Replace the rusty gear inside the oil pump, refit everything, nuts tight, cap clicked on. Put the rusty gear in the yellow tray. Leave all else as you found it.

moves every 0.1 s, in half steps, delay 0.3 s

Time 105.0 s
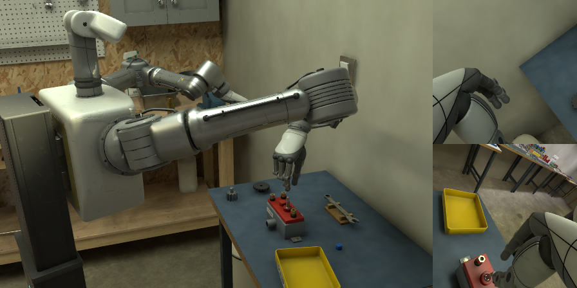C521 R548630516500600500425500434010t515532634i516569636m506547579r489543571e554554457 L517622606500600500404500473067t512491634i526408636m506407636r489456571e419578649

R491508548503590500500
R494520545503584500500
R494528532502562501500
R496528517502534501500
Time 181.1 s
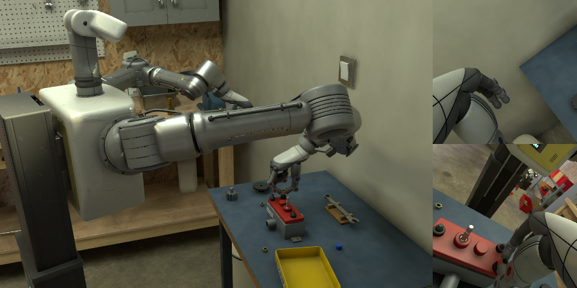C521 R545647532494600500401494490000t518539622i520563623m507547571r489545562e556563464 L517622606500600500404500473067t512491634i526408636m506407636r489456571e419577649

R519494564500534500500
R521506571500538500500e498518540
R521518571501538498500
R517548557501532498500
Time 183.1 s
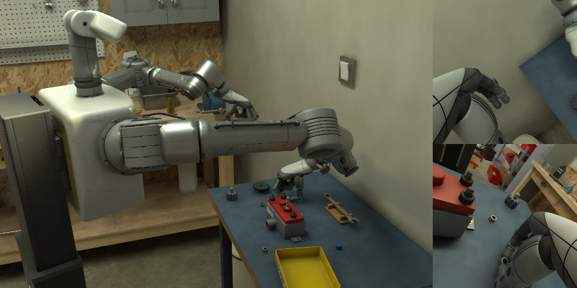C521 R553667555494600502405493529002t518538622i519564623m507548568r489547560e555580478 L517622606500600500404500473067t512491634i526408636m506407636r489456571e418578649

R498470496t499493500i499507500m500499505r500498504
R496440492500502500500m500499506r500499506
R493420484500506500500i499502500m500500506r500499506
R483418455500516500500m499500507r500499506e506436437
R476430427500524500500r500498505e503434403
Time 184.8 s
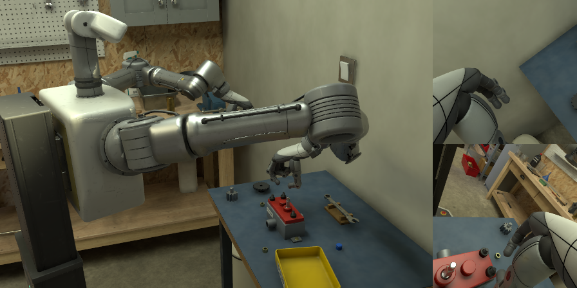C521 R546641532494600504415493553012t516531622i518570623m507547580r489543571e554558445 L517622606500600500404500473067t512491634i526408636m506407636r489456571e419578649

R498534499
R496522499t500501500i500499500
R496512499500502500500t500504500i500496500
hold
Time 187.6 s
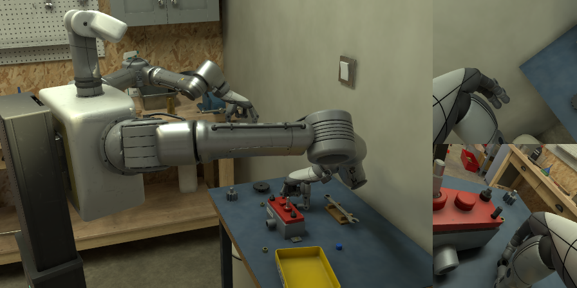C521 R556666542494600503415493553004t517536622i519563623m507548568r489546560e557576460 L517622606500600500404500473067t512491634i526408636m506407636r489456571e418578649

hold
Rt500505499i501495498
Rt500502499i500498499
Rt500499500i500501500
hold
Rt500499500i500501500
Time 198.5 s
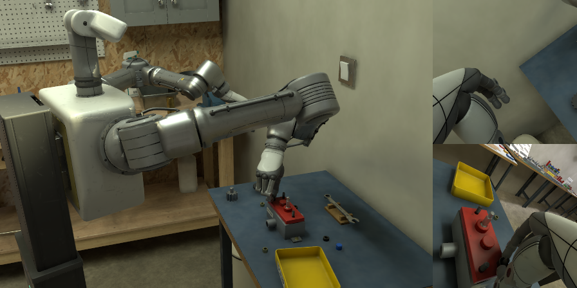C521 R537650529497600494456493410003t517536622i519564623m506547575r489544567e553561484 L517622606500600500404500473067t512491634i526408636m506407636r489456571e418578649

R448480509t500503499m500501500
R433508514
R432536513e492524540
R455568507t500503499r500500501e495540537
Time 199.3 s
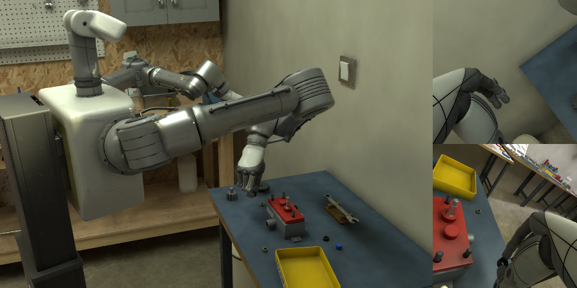C521 R522651532497600494456493410004t517536622i519565623m507548572r489545564e551561490 L517622606500600500404500473067t512491634i526408636m506407636r489456571e419578649

R498526496t500505498i501495498r500501498
Rt500503499i500498499r500500499
Rt500503499m500500501r500499501
Rt500503500m500500502
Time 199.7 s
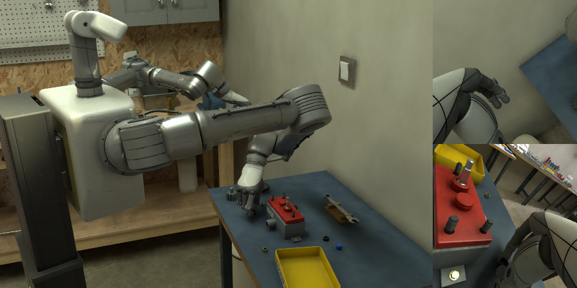C521 R522666532497600493456493410004t517536622i519564623m507548569r489546562e551571494 L517622606500600500404500473067t512491634i526408636m506407636r489456571e419578649

Rt500502500r500499502
hold
R498500499
R500502497
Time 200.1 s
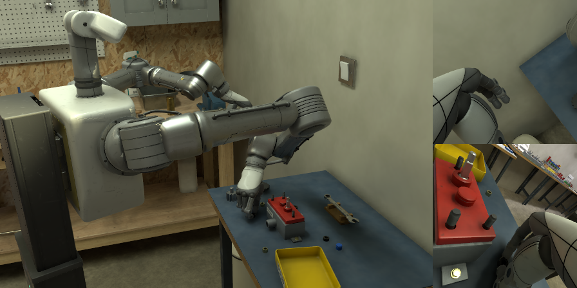C521 R522666532497600494456493410004t517536622i519565623m507548570r489545563e551571493 L517622606500600500404500473067t512491634i526408636m506407636r489456571e418578649

Rt500502499m500500501
R500502497t500503499i501496499
Rt500504499i501495498r500501499
Rt500505499i501494498m500500498r500501498
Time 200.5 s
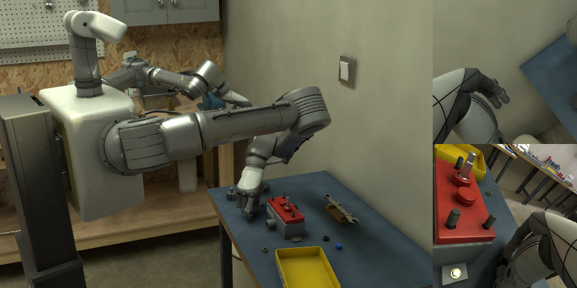C521 R522666532497600494456493410004t517536622i519565623m507548571r489545564e551572493 L517622606500600500404500473067t512491634i526408636m506407636r489456571e418578649

Rt500506499
Rt500503499i500497499m500500499
Rt500499500i500501500m500500502r500499501
Rm500500502
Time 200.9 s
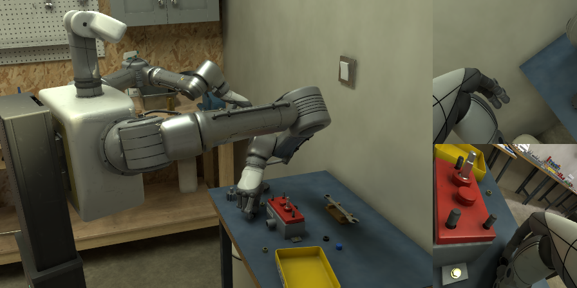C521 R522667532497600494456493410004t517536621i519564623m507548571r489546563e551572494 L517622606500600500404500473067t512491634i526408636m506407636r489456571e419578649

Rt500499500i500501500
Rt500499500i500501500
Rt500498500i500502500
R500494497t500497500i500502500
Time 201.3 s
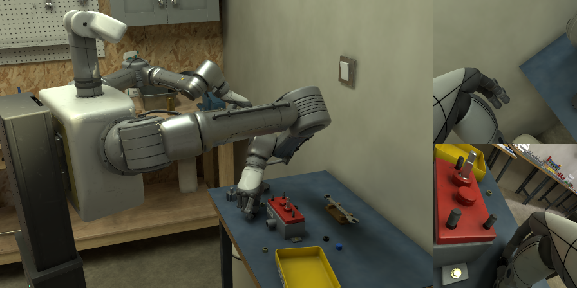C521 R522667532497600494456493410005t517536621i519565623m507548572r489545563e551572493 L517622606500600500404500473067t512491634i526408636m506407636r489456571e419578649

R500482497i500502501
R498460499t500498501i500502501m500500502r500500502
R498432499i499502500m500499505r500499505
R502412494500504500500i499501500m500499506r500499506
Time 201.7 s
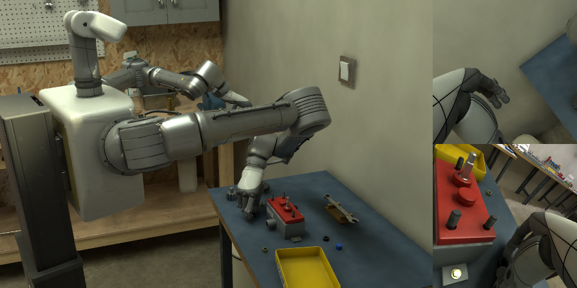C521 R522665532497600494456493410008t517533621i519568623m507548572r489545563e551571493 L517622606500600500404500473067t512491634i526408636m506407636r489456571e419578649

R510400485500508500500m500500505r500499505
R526410467500520500500r500500503 L501498490t500501500i499499500
R545430444501534498500m500500502r500500502e513454414 L505500478
R561454425501544498500 L513504456
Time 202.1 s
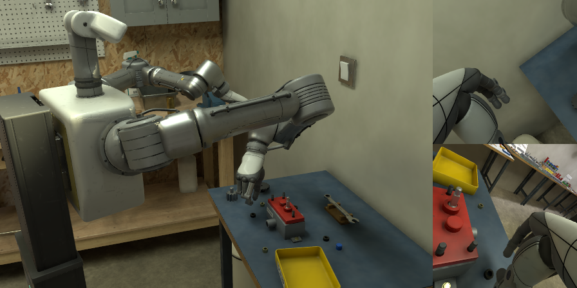C521 R523649531497600494454494411010t517532622i518569624m507547578r489544569e552560488 L517622606500600500404500473067t512491634i526408636m506407636r489456571e418578649

R568470416500550497500 L521508432
R570480415500552497500 L527510410
R570482415501552498500 L530510400
R570482415501552498500 L531512395
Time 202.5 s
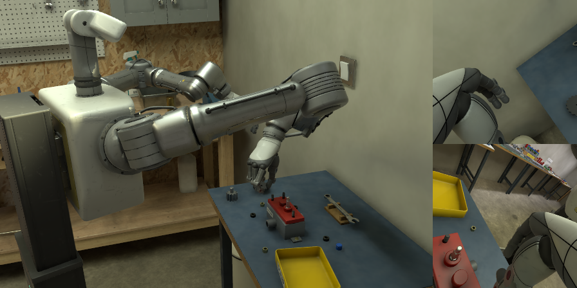C521 R532638520497600496434495425010t517532622i518570624m507547579r489544571e554553472 L519622600500600500404500473068t512491634i525407636m506407636r489456571e422578648

R568480416500552497500 L530514394e596512448
R567480418500552497500e480494409 L530512394
R567482418501552496500e476494414 L531512395
R566482422501550496500e475496424 L530512397
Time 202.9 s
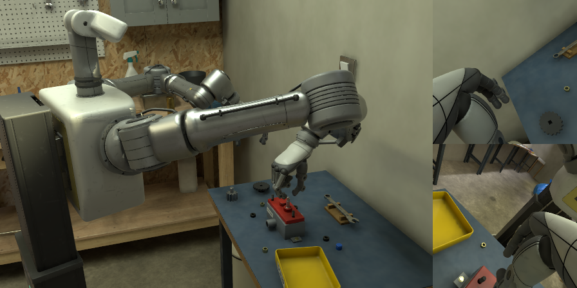C521 R547634503497600498411497455010t517532622i518570624m507547579r489544571e553552447 L526625580500600500404500473068t512491634i525407636m506407636r489456571e440583641

R559482427500546497500 L530512397
R546484442500536497500 L530514397
R530490462500524497500 L530514397
R516494482500514497500 L530512397
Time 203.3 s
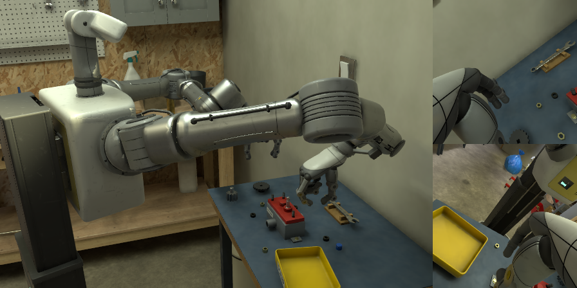C521 R563631484499600500400499495010t517532622i518570624m507547579r489544571e547550424 L533628555499600500404500472068t512491634i525407636m506407636r489456571e463585625

L530512397
R498496499 L529512401e554506412
L526510407e547500414
L520510427e532504435
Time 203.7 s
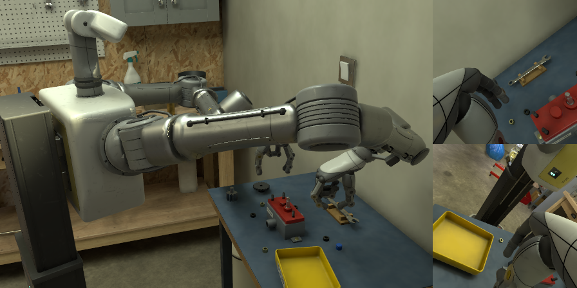C521 R568629478500600500400500507010t517532622i518570624m507547579r489544571e545551419 L540632533499600500404499472068t512491634i525407636m506407636r489456571e477588607

R496498502 L509514458e518512457
L501514483e504510485
hold
hold
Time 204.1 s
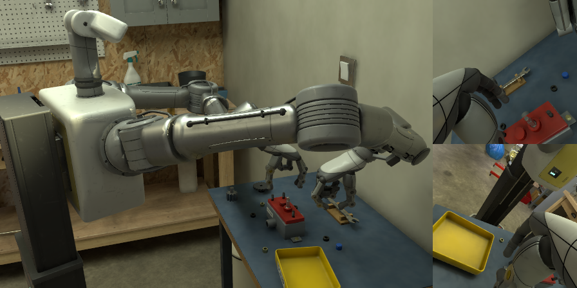C521 R568629478500600500400500507010t517532622i518570624m507547579r489544571e544551419 L545635518499600501404499472068t512491634i525407636m506407636r489456571e484589593

hold
hold
hold
hold
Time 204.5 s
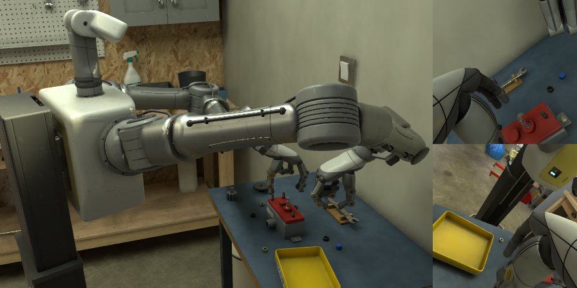C521 R568629478500600500400500507010t517532622i518570624m507547579r489544571e545551419 L545636517500600500404500473068t512491634i525407636m506407636r489456571e484589592

R495496503 L497498503
hold
R496496502
hold
hold
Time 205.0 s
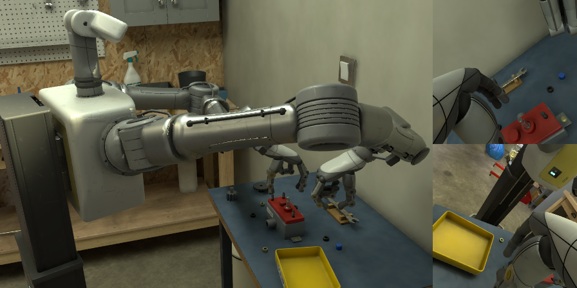C521 R568629478500600500400500507010t517532622i518570624m507547579r489544571e545551419 L545636517500600500404500473068t512491634i525407636m506407636r489456571e484589592

L497508500
L497522500
L497540500
L497552500
L497552500
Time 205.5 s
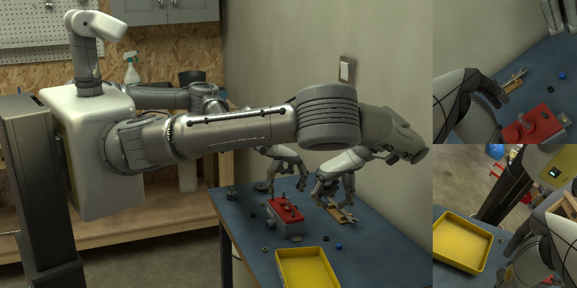C521 R568629478500600500400500507010t517532622i518570624m507547579r489544571e545550419 L545636517500600500404500473068t512491634i525407636m506407636r489456571e484589592

L497542500
L497530500
L497522500t500498500m500502500
L497510500t501495500i500503500m500505500
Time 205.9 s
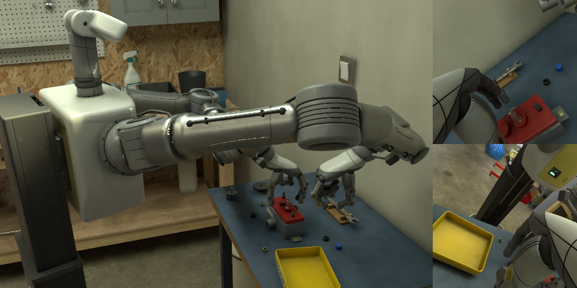C521 R568629479500600500400500507010t517532622i518570624m507547579r489544571e545550419 L545646517500600500404500473068t512491634i525407636m506407636r489456571e483596592

Lm500505500
Lt501495500i500503500m500505500
Lt501496500i500504500m500506500
Lt501496500m500506499
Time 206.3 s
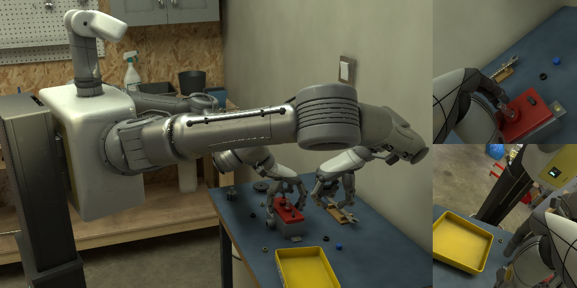C521 R568629479500600500400500507010t517532622i518570624m507547579r489544571e545550419 L546651517500600500404500473065t512489634i525408636m506409636r489456571e482599592

Lt500501500i501504500m500501500
Li501505500
Li500505500
Lt500499500i500501499m500501499
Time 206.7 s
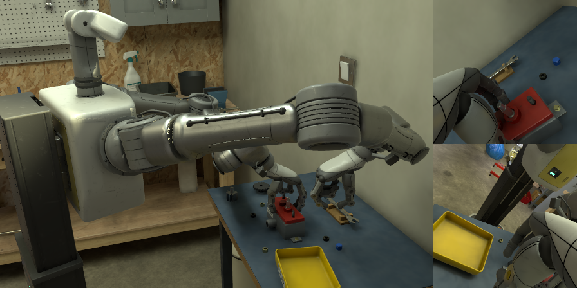C521 R568629479500600500400500507010t517532622i518570624m507547579r489544571e545550419 L545651517500600500404500473055t513485634i525413636m506415636r489456571e482599592

Lt500492500i499504499m500504499r500500499
Lt501485498i499507499m500507498r500500497
Lt501482497i499509499m500509498
L497496500t501483498r500500497
L497486500t501483498i499511499m500510498r500500497e503488500
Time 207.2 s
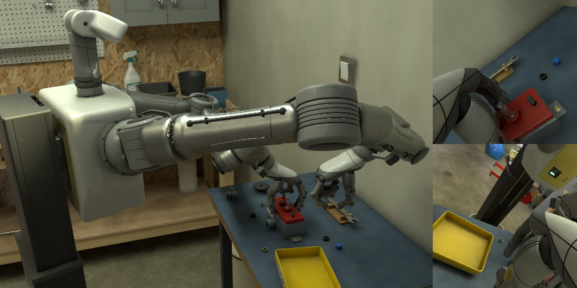C521 R568629479500600500400500507010t517532622i518570624m507547579r489544571e545550419 L546651517500600500404500473054t513486634i526416635m506416635r489456571e482599592

L497472500t501483498r500500497e504480501
L497456500t501482497r500499497e507474498
L497444500t501482497i499509498r500499497e507474498
L497442500t501482497r500499497e507470498
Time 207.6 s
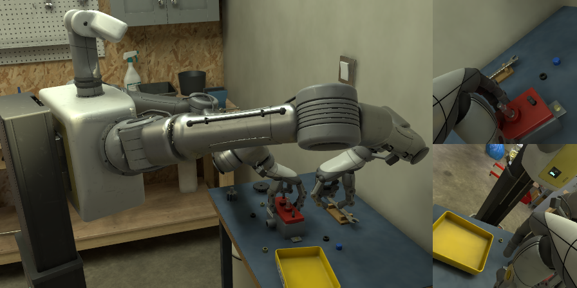C521 R568629479500600500400500507010t517532622i518570624m507547579r489544571e545550419 L545650517500600500404500473051t513484634i526417636m507417635r489456566e483597592

L497442503t501482497r500499497e503468505
L500448521500504500500t501482497e497468519
L508456543500510500500t501482497r500499498
L516472574500518500500t501482497r500499499
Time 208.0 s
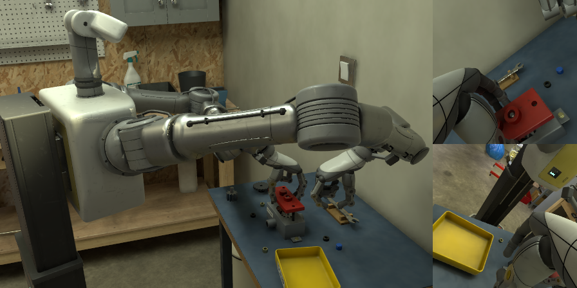C521 R568629478500600500400500507010t517532622i518570624m507547579r489544571e544551419 L545641517500600500404500473051t513484634i526417635m507417635r489455563e483593592

L521486599500526500500t501482497
L522496613498530499500t501482497
L524496614498530499500t500482497e442494584
L523498612500528500500t500482497e448486571
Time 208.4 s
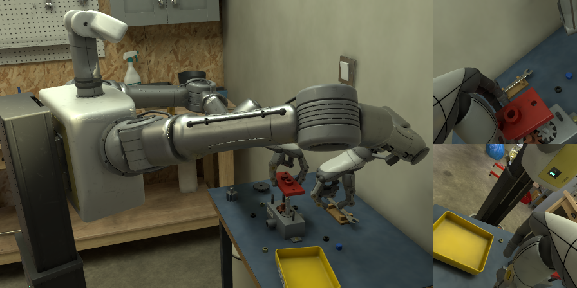C521 R568629478500600500400500507010t517532622i518570624m507547579r489544571e545551419 L548633528500600500402500482051t513484634i526417635m507417635r489454560e478587605

L523496612501528498500t500482497e451484561
L523498612500530500500t500482497
L525494613498530499500t500482497
L522500613498528499500t500482497
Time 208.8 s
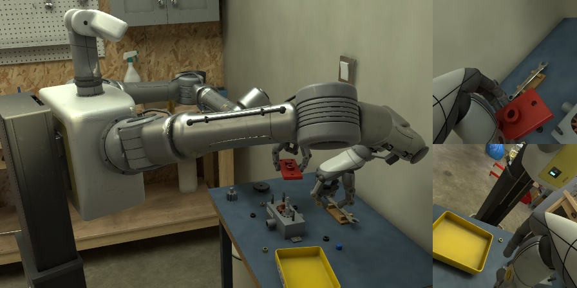C521 R568629479500600500400500507010t517532622i518570624m507547579r489544571e544551419 L554633551500600500400500503051t513485634i526417635m507417635r489454560e467585621

L523504612501528498500t500482497
L521522605501526498500t500482497
L520544591501524498500t500482497i500509499
L512568563500516500500t500482497
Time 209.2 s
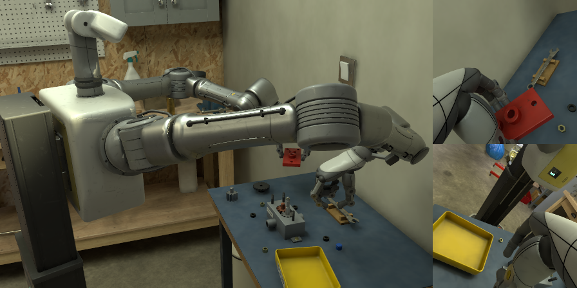C521 R568629479500600500400500507010t517532622i518570624m507547579r489544571e544551419 L559633572500600499402500522051t513485634i526417635m507417635r489454560e460583628

L506580536500510500500t500481497e506542490
L498566514t500482497e502536491
L496542505t500482497e504524493
L496516499t500482497
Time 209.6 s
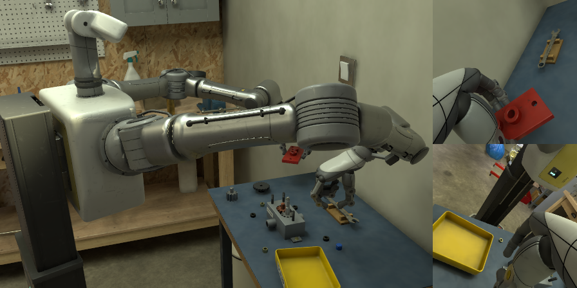C521 R568629479500600500400500507010t517532622i518570624m507547579r489544571e544551419 L564644591500600499408500538051t513484634i526417635m507417635r489454560e457588629

Lt500482497
Lt500482497
Lt500482497
R496498502 Lt500482497
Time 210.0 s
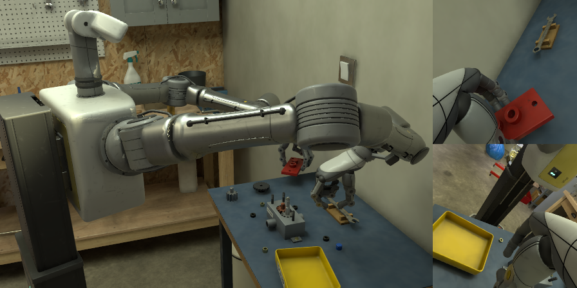C521 R568629479500600500400500507010t517532622i518570624m507547579r489544571e544551419 L564653592500600500408500539051t513484634i526417635m507417635r489454560e457591629

R491498511500498500500 Lt500482497
R485500521500496500500 Lt500482497
R474506543499490502500 Lt500482497
R464510561500486503500 Lt500482497
R454512579500482503500e527504565 Lt500482497
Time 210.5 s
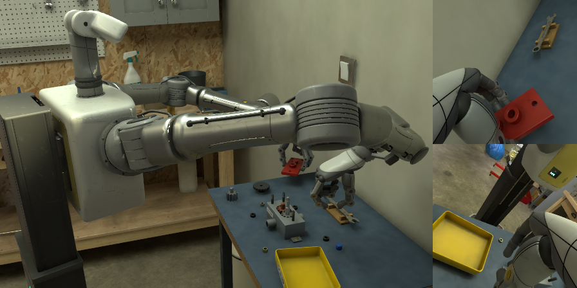C521 R567629480500600500400500506010t517532622i518570624m507547579r489544571e545551420 L564653592500600500408500539051t513484634i526417635m507417635r489454560e457591629

R449512585500482503500e528504576 Lt500482497
R446512588500480503500e527508583 Lt500482497
R448514589500480503500e524514586 Lt500482497
R448514589500480503500e522516589 Lt500482497
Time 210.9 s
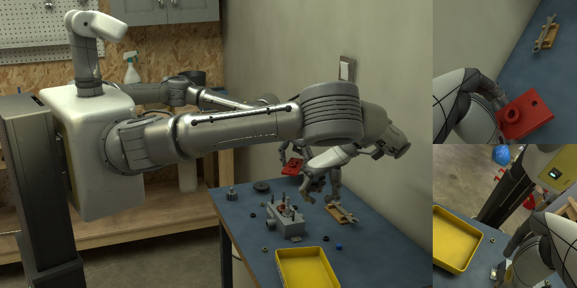C521 R560632493498600499400498495010t517532622i518570624m507547579r489544571e550551432 L564653592500600500408500539051t513484634i526417635m507417635r489454560e457591629

R449516585500480503500e517518591 Lt500482497
R455524575503484503500e514522583 Lt500482497
R464532558502488501500 Lt500482497
R477532533502492501500 Lt500482497
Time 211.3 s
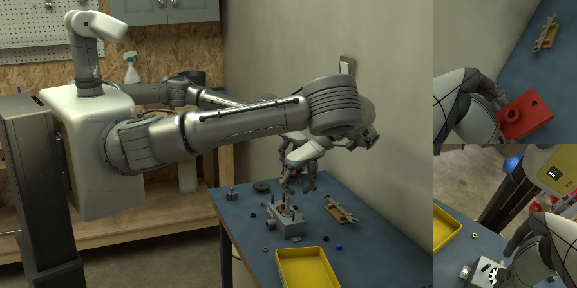C521 R550635512496600498402496481010t517532622i518570624m507547579r489544571e554554449 L564652592500600500408500539051t513484634i526417635m507417635r489454560e457591629

R490526512 Lt500482497
R497514500 Lt500482497
Lt500482497
Lt500482497
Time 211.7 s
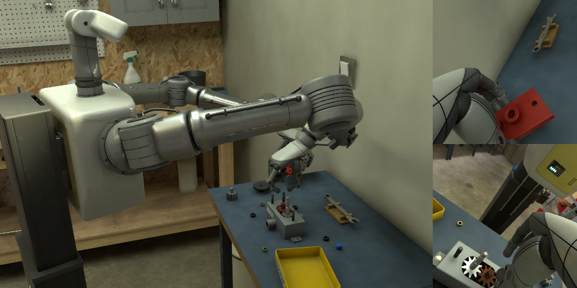C521 R544642522495600498404494473010t517532622i518570624m507547579r489544571e556558459 L564653592500600500408500539051t513484634i526417635m507417635r489454560e457591629

Lt501482497
R497500500 Lt501482497
R497510500 Lt501482498
R496522499 Lt501482498
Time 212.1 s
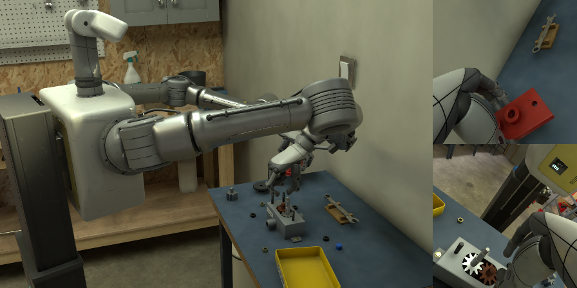C521 R544643522495600499404495473010t517532622i518570624m507547579r489544571e556558459 L564652592500600500408500539051t513484634i526417635m507417635r489454560e457591629

R496534499 Lt501482497
R497540500 Lt501481497
R498534499 Lt501481497
R497524497t500501500i500498500 Lt501482497
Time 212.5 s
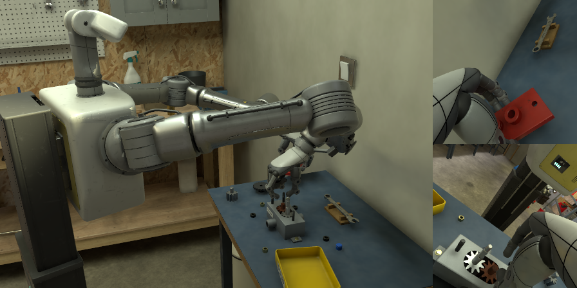C521 R544648522495600499404494473010t517532622i518570624m507547579r489544571e556561460 L564653592500600500408500539051t513485634i526417635m507417635r489454560e457591629

R496510499t501504500i501495500 Lt501482497
Lt501482497
Rt501504501i501495500 Lt501482497
R499498502t500504501i500495500 Lt501482497
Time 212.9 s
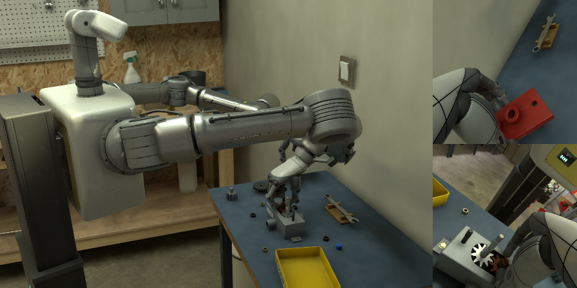C521 R544653522495600498404494473009t517533622i518569624m507547579r489544571e556564460 L564653592500600500408500539051t513484634i526417635m507417635r489454560e457591629

Rt501504500i500495500 Lt501482497
R497498500i500499500 Lt501482497
Rt500505498i501494497r500500499 Lt501482497
Rt501510496i502489494m500500497r500500497 Lt501482497
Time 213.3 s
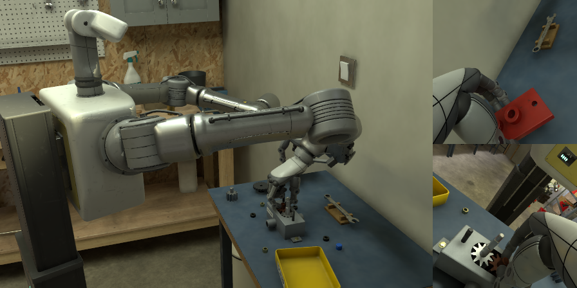C521 R544653522495600499404495473001t517538623i519563624m507547579r489544571e557564461 L564652592500600500408500539051t513484634i526417635m507417635r489454560e457591629

Rt501514494i502486492 Lt501482498
Rt501513495m500500496r500500497 Lt501482498
Rt501513495i503487493m500500497r500500497 Lt501482497
R498486499t501513495m500500497r500500497 Lt501481497
R498476499t501513495m500500497r500500497 Lt501481497
R496466499t501513495m500500497r500501497 Lt501482497
R496458499t501513495m500500497r500501497 Lt501482497
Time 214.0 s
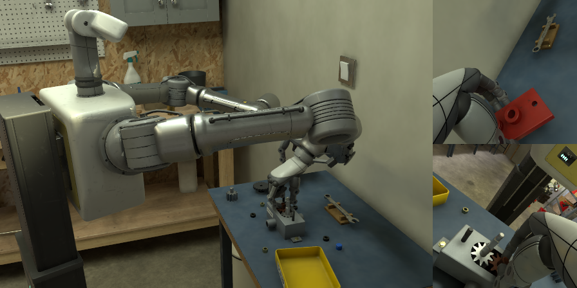C521 R544653522495600499404495473000t518539622i520562623m507547575r489544566e557564461 L564653592500600500408500539051t513484634i526417635m507417635r489454560e457591629

R496446499t501513495m500500497r500501497 L496496499t501482497
R497440497498500499500t501513495i501487494m500501497 Lt501482497
R498428499t500510497r500501499e491458498 Lt501482497
R498418496t500497502i498504503m500500511r500498510 Lt501482497
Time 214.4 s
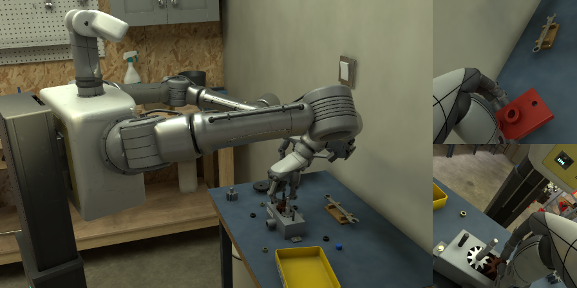C521 R544647522495600499404495473000t519544621i521556621m507547571r489545562e556560459 L564652592500600500408500539051t513484634i526417635m507417635r489454560e457591629

R497440495t500501502i498501503 Lt501482497
R497476495t500502499i499499500 Lt501482497
Rt501509496i501492496m500501499r500501499 Lt501482497
Rt501513494i502488493m500500496r500500497 Lt501482497
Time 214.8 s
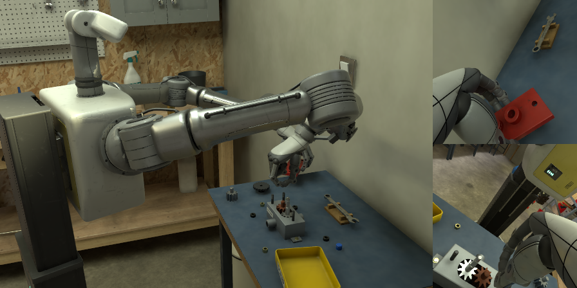C521 R544632522496600499404495473000t518543622i520557623m507546575r490543567e554551456 L564653592500600500408500539051t513484634i526417635m507417635r489454560e457591629

R497498500t500507498i501493497m500500498r500500497 Lt501482498
R497506500t500504498i501496498r500500499 Lt501482498
R496520502t499495500i499505500m500500502r500500502 Lt501481497
R496536502t498488500i499512500m500500502r500500504 Lt501481497
